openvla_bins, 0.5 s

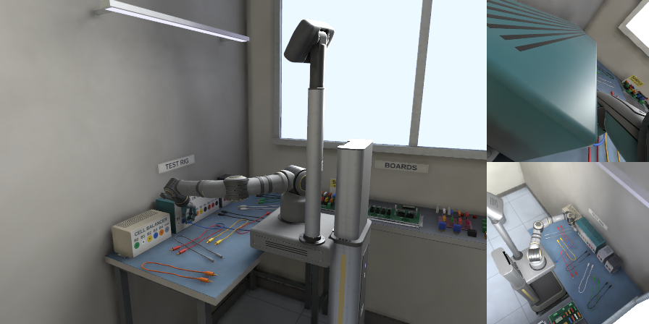R -256 270 1440, -11 96 25, 61 -13 78, 6, tips 10 30 104, 18 49 106, 3 50 105. Base. Camera 625, -2 -98 -22

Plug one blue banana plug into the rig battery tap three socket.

122 127 130 128 128 128 0 129 135 123 128 122 124 129 126 126 128 128 128
